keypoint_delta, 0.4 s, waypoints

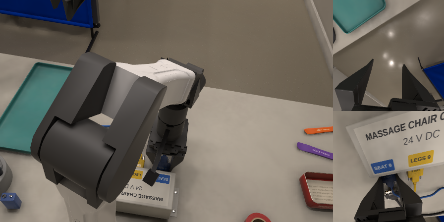R 55 592 320, 1 100 1, -99 1 15, 32. L -261 500 773, 6 100 5, -69 0 72, 75. Camera 628, 8 77 64, 99 -11 0

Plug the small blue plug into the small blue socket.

R500500498489500501509500497 L500500500
